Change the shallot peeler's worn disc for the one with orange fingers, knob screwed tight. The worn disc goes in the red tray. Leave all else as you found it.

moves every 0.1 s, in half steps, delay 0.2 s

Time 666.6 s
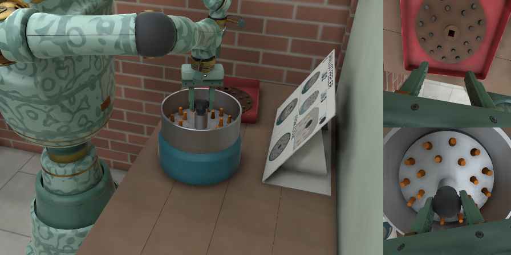C534 R508653502500600500400500502042e481574440 L521659595499600499475499403063e464586636

R498504499498608499500
R498504499498606499500
R498504499498606499500
R498504499498608499500
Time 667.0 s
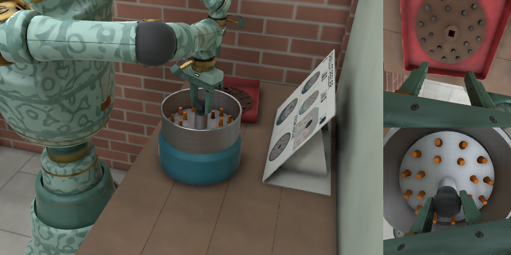C534 R508653502500600500434500575042e481578439 L521659595499600499475499403063e464586636

R497504500498608499500
R497504500498608499500
R497504500498608499500
R499504502499608502500
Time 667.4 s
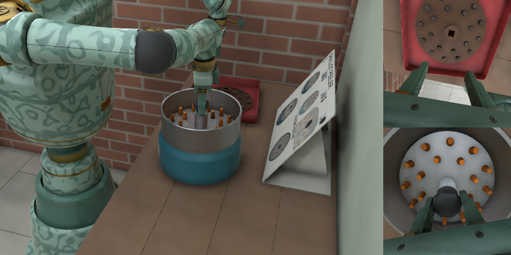C534 R508653502500600500509500600042e481582437 L521659595499600499475499403063e464586636

R499504502499606502500
R499504502500608500500
R499504502500608500500
R499504502500606500500
